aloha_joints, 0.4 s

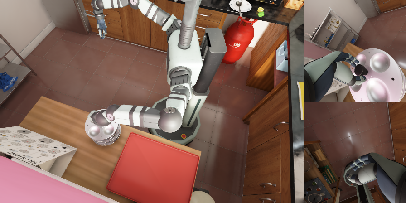R joints 121 24 16 49 37 -78 44, 585 -309 172, -3 83 -55, -8 -55 -83, 20, tips 12 24 104, 20 56 106, 5 56 105, -8 34 55. L joints 159 58 15 102 33 -26 -77, 498 349 185, -1 -1 -100, -84 54 0, 40, tips 12 -13 105, 20 -66 106, 5 -65 105, -8 -35 52. Torso joints 676. Base. Camera 224 724 1049, 0 -49 -87, -100 0 0
[2.781, 1.013, 0.265, 1.789, 0.580, -0.447, -1.352, 0.50, 0.012, -0.013, 0.105, 0.020, -0.066, 0.106, 0.005, -0.065, 0.105, -0.008, -0.035, 0.052, 2.113, 0.425, 0.272, 0.862, 0.654, -1.357, 0.775, 0.24, 0.012, 0.024, 0.104, 0.020, 0.056, 0.106, 0.005, 0.056, 0.105, -0.008, 0.034, 0.055, 0.676, 0.000, 0.000, 0.000]

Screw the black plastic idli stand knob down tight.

[2.695, 0.857, 0.458, 2.001, 0.980, 0.085, -0.292, 0.49, 0.012, -0.014, 0.105, 0.020, -0.065, 0.106, 0.005, -0.065, 0.105, -0.008, -0.034, 0.055, 2.109, 0.425, 0.274, 0.860, 0.653, -1.355, 0.776, 0.25, 0.012, 0.023, 0.104, 0.020, 0.056, 0.106, 0.005, 0.056, 0.105, -0.008, 0.034, 0.055, 0.676, 0.000, 0.000, 0.000]
